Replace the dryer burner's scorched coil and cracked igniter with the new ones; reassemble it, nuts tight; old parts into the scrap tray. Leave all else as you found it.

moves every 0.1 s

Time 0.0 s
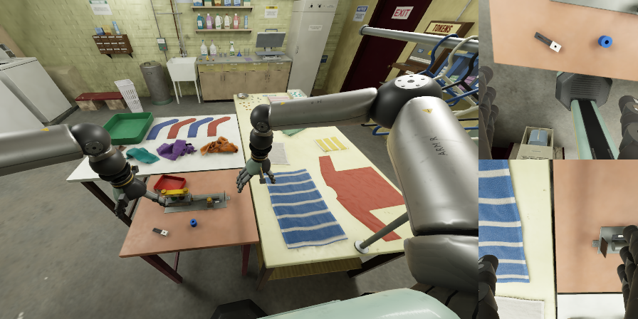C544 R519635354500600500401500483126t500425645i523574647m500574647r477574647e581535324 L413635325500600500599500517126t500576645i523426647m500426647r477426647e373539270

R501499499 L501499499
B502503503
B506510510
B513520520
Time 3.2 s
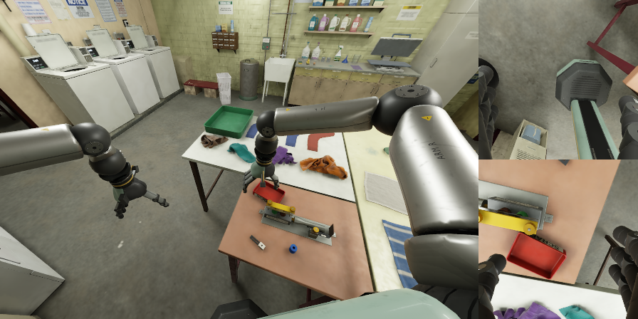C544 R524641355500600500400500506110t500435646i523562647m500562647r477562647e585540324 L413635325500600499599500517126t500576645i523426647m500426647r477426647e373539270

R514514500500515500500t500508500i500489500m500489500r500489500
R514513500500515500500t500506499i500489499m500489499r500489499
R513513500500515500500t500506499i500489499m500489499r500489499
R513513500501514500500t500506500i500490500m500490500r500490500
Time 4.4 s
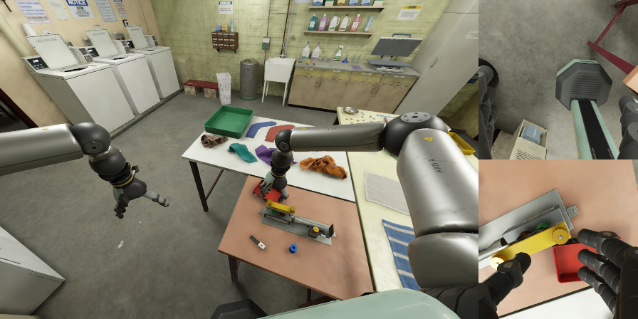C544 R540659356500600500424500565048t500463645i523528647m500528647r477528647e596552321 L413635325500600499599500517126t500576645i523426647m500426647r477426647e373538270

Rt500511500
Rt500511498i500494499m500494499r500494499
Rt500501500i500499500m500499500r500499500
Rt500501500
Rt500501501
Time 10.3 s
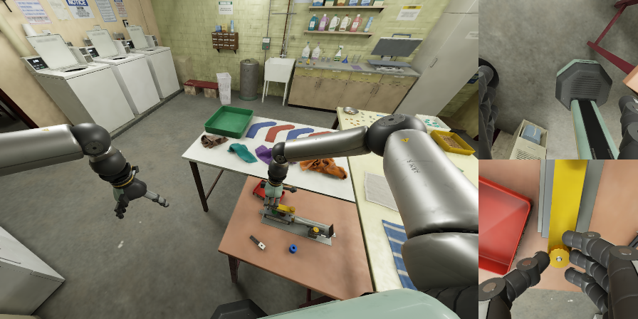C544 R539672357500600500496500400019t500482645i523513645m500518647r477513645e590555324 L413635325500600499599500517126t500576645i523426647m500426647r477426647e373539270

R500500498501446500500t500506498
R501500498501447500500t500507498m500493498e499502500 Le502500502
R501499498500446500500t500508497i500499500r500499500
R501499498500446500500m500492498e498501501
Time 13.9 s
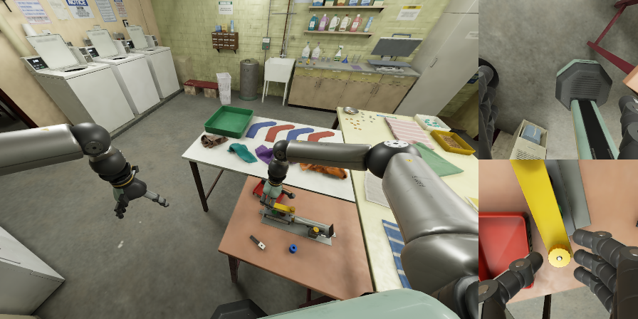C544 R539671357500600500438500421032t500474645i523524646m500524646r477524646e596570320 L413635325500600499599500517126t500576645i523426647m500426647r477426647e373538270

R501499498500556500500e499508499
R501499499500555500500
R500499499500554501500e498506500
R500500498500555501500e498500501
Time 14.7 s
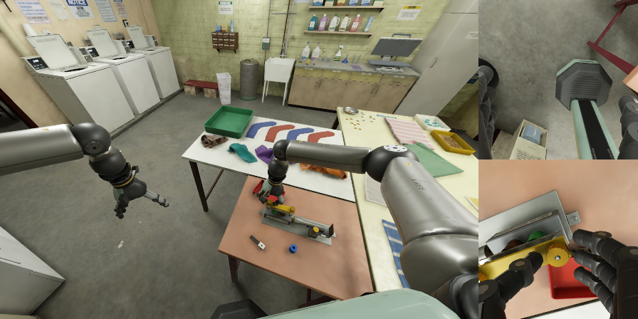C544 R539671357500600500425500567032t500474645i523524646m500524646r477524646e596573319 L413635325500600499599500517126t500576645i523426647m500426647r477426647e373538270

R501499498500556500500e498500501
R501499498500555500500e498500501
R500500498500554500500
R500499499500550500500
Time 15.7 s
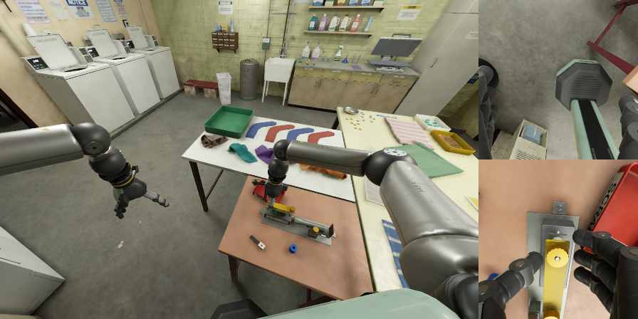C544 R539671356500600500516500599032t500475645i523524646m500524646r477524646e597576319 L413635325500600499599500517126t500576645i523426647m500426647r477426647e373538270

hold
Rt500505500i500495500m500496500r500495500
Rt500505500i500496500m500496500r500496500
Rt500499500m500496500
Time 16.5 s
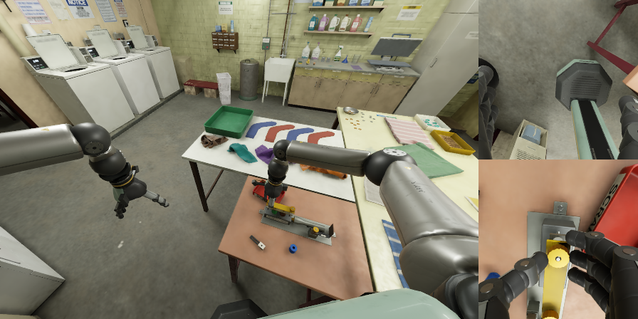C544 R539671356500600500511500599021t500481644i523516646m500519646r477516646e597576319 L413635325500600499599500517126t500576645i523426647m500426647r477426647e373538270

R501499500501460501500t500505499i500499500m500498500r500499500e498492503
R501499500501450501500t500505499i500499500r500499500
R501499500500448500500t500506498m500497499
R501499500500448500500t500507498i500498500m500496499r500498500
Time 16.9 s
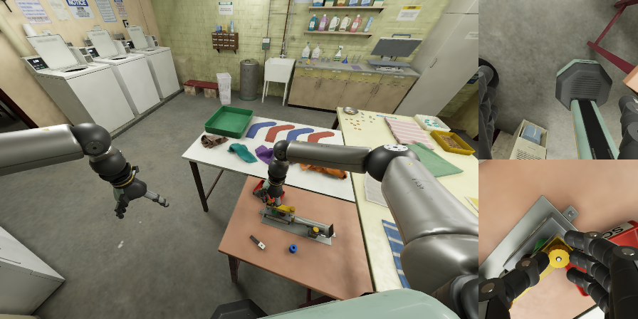C544 R539671356500600500442500582020t500481644i523515645m500519646r477515646e596572320 L413635325500600499599500517126t500576645i523426647m500426647r477426647e373538270

R501499500501448500500t500508497e496490504
R501499500501447500500i500498499r500498499
R500499500501448500500t500509497i500497499m500493498r500497499
R500499500500448500500
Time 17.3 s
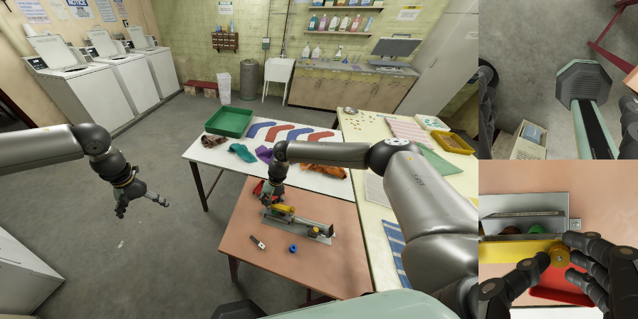C544 R539671356500600500402500519019t500483644i523513645m500519646r477513645e596568321 L413635325500600499599500517126t500576645i523426647m500426647r477426647e373538270

R500499500500447500500e493488505
R499499500500448500500
R499499499501449500500m500492498
R499499499501449501500
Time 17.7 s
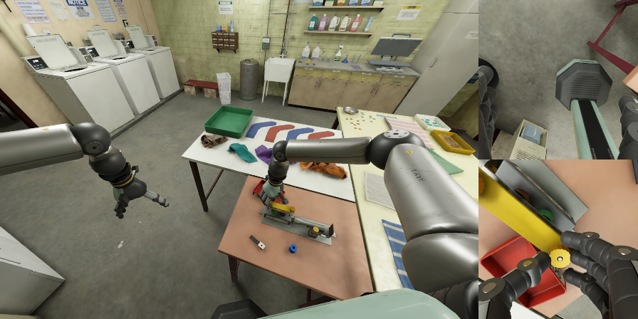C544 R539671357500600501417500444019t500483644i523512645m500519646r477512645e594564322 L413635325500600499599500517126t500576645i523426647m500426647r477426647e373538270

R499499499500448500500e492488504
R499499498500448500500
R499499498500448500500
R500500498500448500500
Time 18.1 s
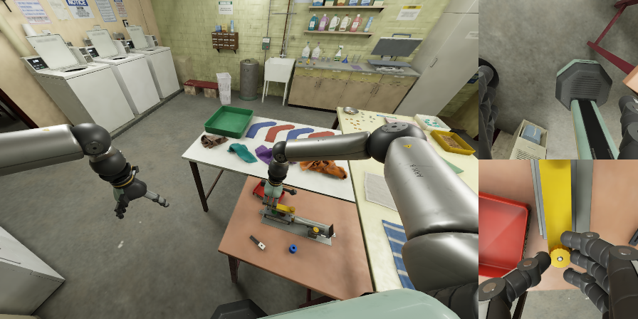C544 R539671357500600500479500402019t500483644i523512645m500519647r477512645e592559323 L413635325500600499599500517126t500576645i523426647m500426647r477426647e373538270

R500500498500448500500
R500499497501449500500e492487504
R501499497501449500500e494493502
R501500498500448500500
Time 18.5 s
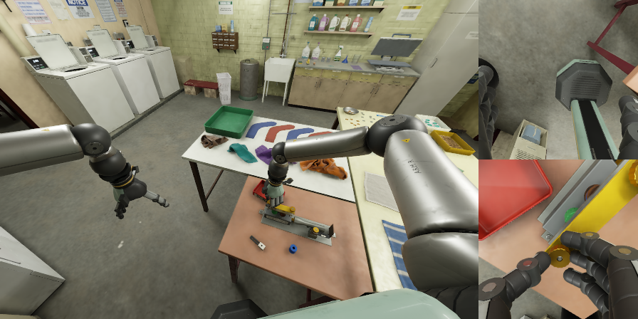C544 R539671357500600501552501415019t500483644i523512645m500519647r477512645e590555324 L413635325500600499599500517126t500576645i523426647m500426647r477426647e373538270

R501500498500449500500r500499500e498502501
R501499498500447500500
R502500498500448500500i500499500m500491497e499503501
R502500498501448500500
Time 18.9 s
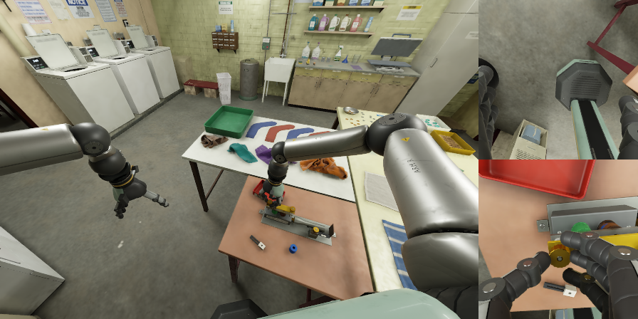C544 R539671356499600500597501476019t500483644i523511645m500519647r477511645e590554324 L413635325500600499599500517126t500576645i523426647m500426647r477426647e373538270

R502500498501448500500e500504500
R502500499500448500500
R502500499500448500500t500507498
R502499499501448500500
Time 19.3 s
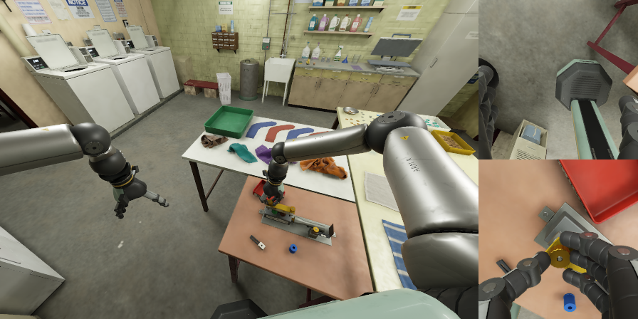C544 R538671356499600500586500551019t500483644i523511645m500519646r477511645e589553324 L413635325500600499599500517126t500576645i523426647m500426647r477426647e373538270

R502500499501453500500
R502500500500470500500t500506498i500501501m500493498r500501501
R502500500500488500500
hold
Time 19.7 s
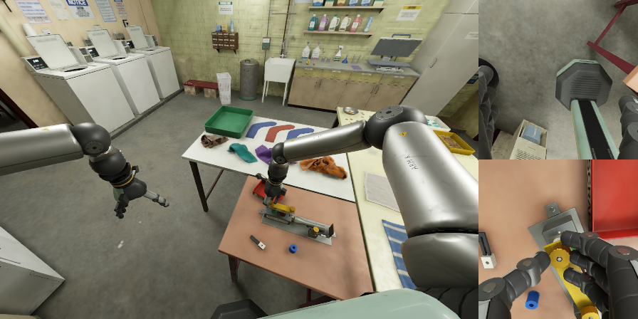C544 R539671356499600500562500579019t500483644i523512645m500519646r477512645e587550325 L413635325500600499599500517126t500576645i523426647m500426647r477426647e373538270

Rt500505499i500501500m500494498r500501500
Rt500503499m500496499
Rt500501500m500499500
R502500500500502500500t500500499m500501500
R502500500500503500500
R501500499500506500500t500499500i500501500m500501500r500501500
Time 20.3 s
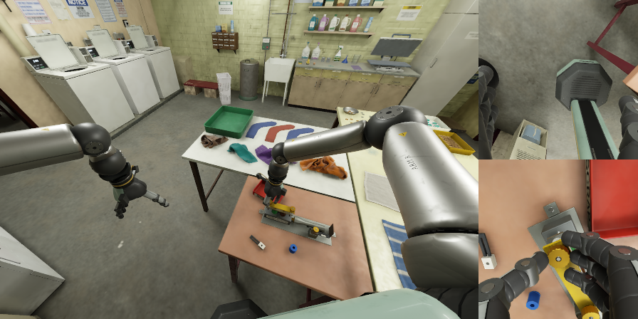C544 R539671357499600500564500577022t500481644i523512645m500520647r477513645e587550325 L413635325500600499599500517126t500576645i523426647m500426647r477426647e373538270

R501499499500524500500i500502500m500502500r500502500
R501499499500544500500t500497500i500504500m500504500r500504500
R500500500500553500500t500494500i500509501m500506500r500509501
R500500500500555500500t500493500i500509501m500504500r500509501
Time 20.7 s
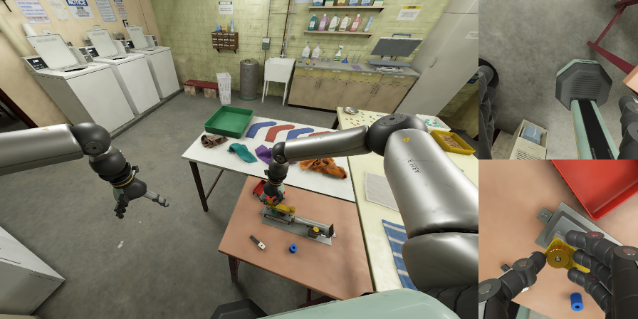C544 R539671357499600500597501524030t500477645i523518646m500524647r477518646e590554324 L413635325500600499599500517126t500576645i523426647m500426647r477426647e373538270

R500499499500555500500t500495500i500507501m500502500
R501499499500556500500t500498500m500499500
R501499499500555500500r500502500
R500499498500555500500t500501500i500501500
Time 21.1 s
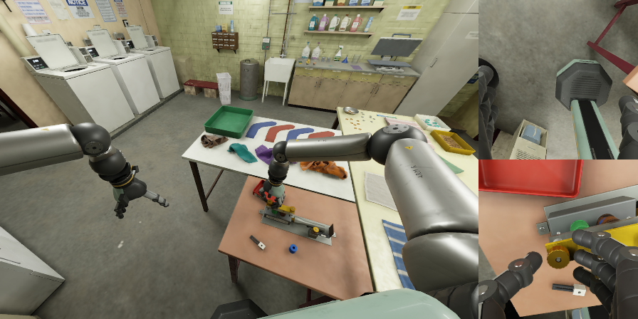C544 R539671357499600501584501446033t500474645i523523646m500524647r477523646e593560322 L413635325500600499599500517126t500576645i523426647m500426647r477426647e373538270

R500499499500555500500i500501500e501510499
R500500499499556500500
R500499499499555500500
R500499499500555500500
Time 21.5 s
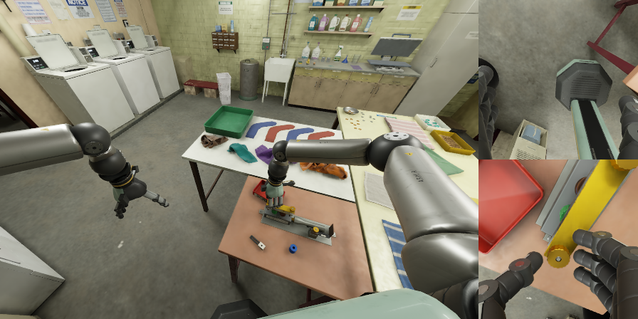C544 R539671356499600500516500401032t500474645i523524646m500524647r477524646e595565321 L413635325500600499599500517126t500576645i523426647m500426647r477426647e373538270

R501499499500555500500
R501500499500555500500e501509498
R500500499500556500500
R500499499500554500500
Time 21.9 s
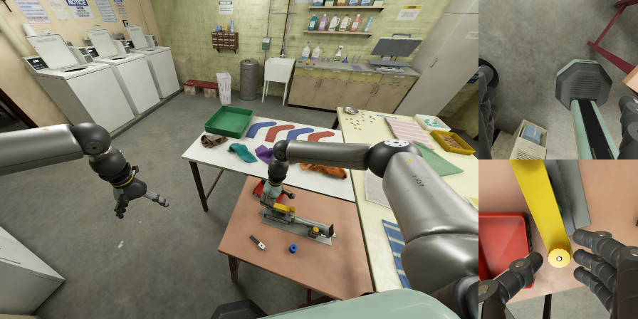C544 R539671357500600501438500421032t500474645i523524646m500524647r477524646e596569320 L413635325500600499599500517126t500576645i523426647m500426647r477426647e373538270

R500499498499554500500
R501499499499555500500
R500499499500556500500e498505500
R500499499500554500500e497498502
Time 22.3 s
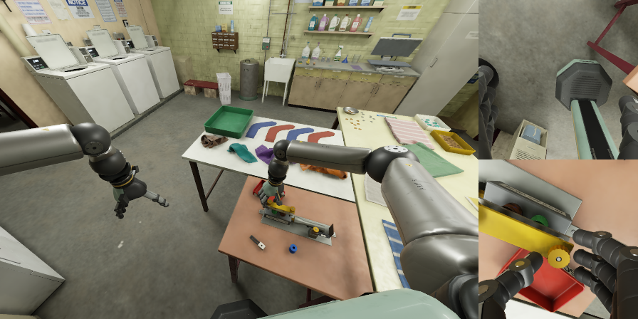C544 R539671356500600500400500491032t500474645i523524646m500524647r477524646e597573319 L413635325500600499599500517126t500576645i523426647m500426647r477426647e373538270

R500499499500555500500
R500500499500556500500e497502501
R501500499500554500500e497498502
R500498499500555500500e498498501
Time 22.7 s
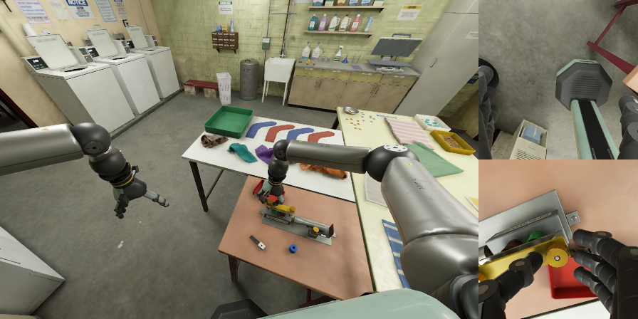C544 R539671357500600500425500566032t500474645i523524646m500524647r477524646e596573319 L413635325500600499599500517126t500576645i523426647m500426647r477426647e373538270

R500499498500555500500e498499501
R500499499500555500500
R501499499500555501500e500506499
R501500499500552501500
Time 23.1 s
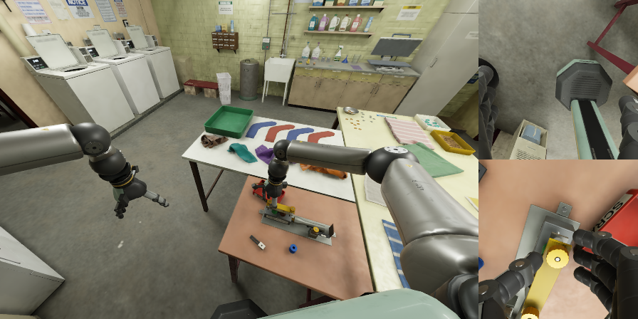C544 R539671357499600500497500600032t500474645i523524646m500524647r477524646e597574319 L413635325500600499599500517126t500576645i523426647m500426647r477426647e373538270

R501499499500532500500
hold
R500499499500502500500
hold
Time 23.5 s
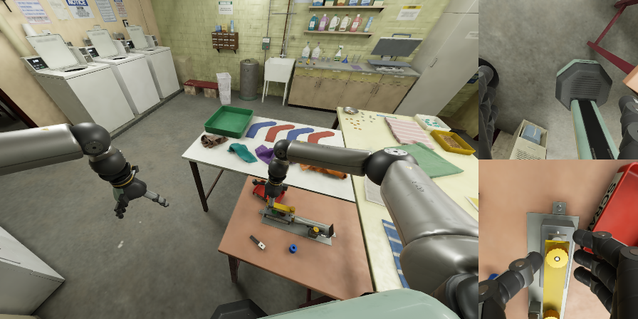C544 R539671357500600500517500599032t500474645i523524646m500524647r477524646e597575319 L413635325500600499599500517126t500576645i523426647m500426647r477426647e373538270

hold
Rt500501500i500499500m500498500r500499500
Rt500505500i500495500m500495500r500496500
hold
Rt500505500i500495500m500495500r500496500
Rt500505500i500496500m500496500r500496500
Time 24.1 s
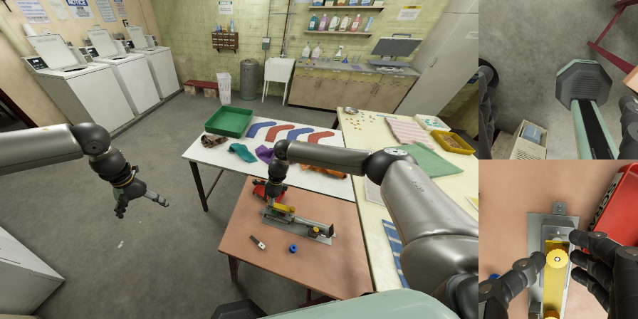C544 R539671357500600500517500599023t500478645i523519646m500519647r477520646e597575319 L413635325500600499599500517126t500576645i523426647m500426647r477426647e373538270

Rt500501500i500500499m500499500r500501500
Rt500503499i500499500m500499500r500499500
Rt500507497i500498499m500497498r500498499
R500499499500497500500t500510496i500496499m500495498r500496499
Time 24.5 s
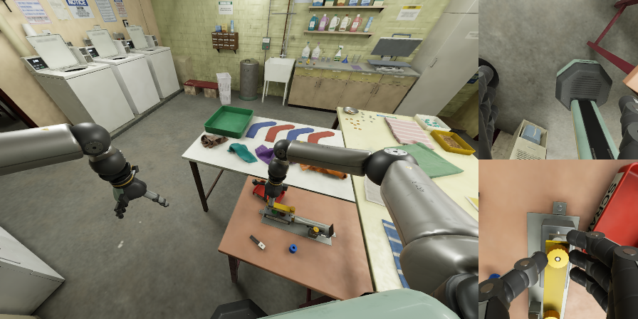C544 R539671356500600500516500599020t500480644i523517646m500518646r477518646e597575319 L413635325500600499599500517126t500576645i523426647m500426647r477426647e373538270

R500499499500479500500
R500499500501459500500t500509497i500497499m500494498r500497499
R500499500501449500500e496491504
R501499500500448500500i500498500
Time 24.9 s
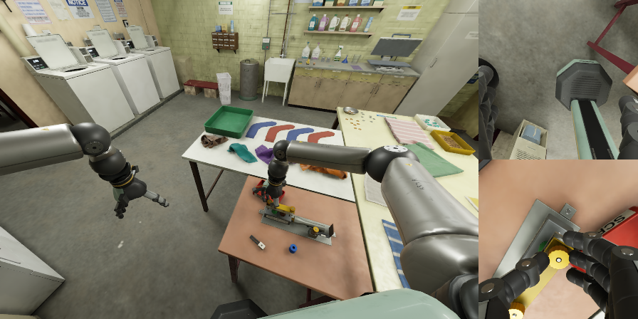C544 R539671356500600500458500591019t500482644i523514645m500518646r477515645e596573319 L413635325500600499599500517126t500576645i523426647m500426647r477426647e373538270

R501498500500449500500m500493498
R501498500500448500500r500499500e497490503
R500499500501448500500
R500499500501448500500
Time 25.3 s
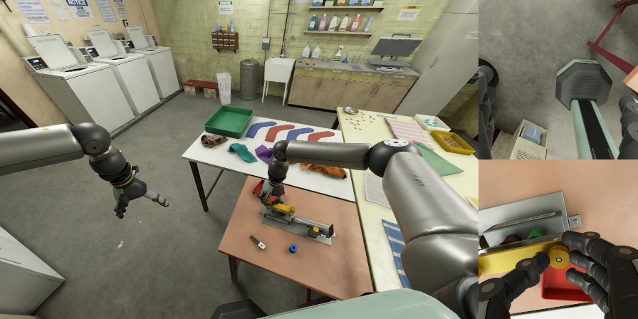C544 R539671356500600500407500537019t500482644i523513645m500518646r477514645e596569320 L413635325500600499599500517126t500576645i523426647m500426647r477426647e373538270

R500498500500448500500e496489503
R500499500500448500500
R500499500500447500500m500492498
R499499499500449500500i500499500e493489504
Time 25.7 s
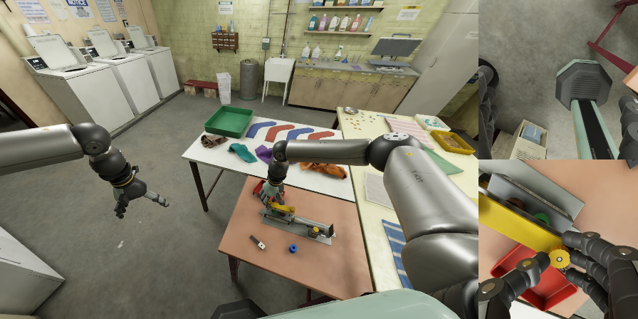C544 R539671357500600500408500461019t500482644i523513645m500519647r477514645e595565321 L413635325500600499599500517126t500576645i523426647m500426647r477426647e373538270

R499499499500448500500r500499500
R500499499500448500500
R500499499501449501500
R500499498501449501500m500491497e494488504
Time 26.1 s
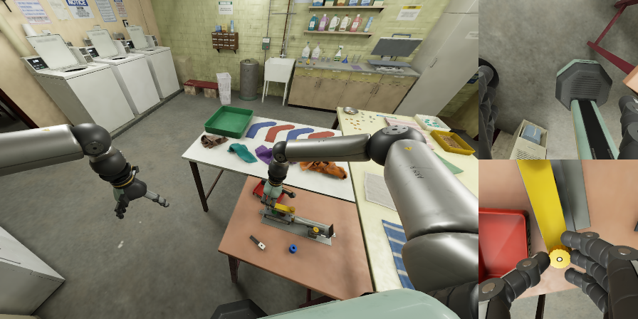C544 R539671357499600500460500408019t500483644i523512645m500519647r477513645e593561322 L413635325500600499599500517126t500576645i523426647m500426647r477426647e373538270

R500499498500448500500
R500499498500448499500
R500499498500448500500t500508498
R500499498501449500500
